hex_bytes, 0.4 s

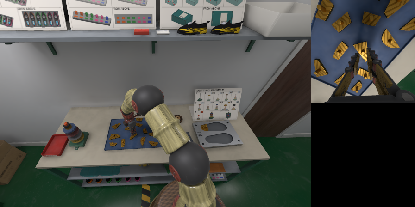R -184 881 539, 0 100 0, 63 0 -78, 21. Base. Camera 950, 0 72 70, 100 0 0

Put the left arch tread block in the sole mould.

8007DE93C7F7800800F2B800800800
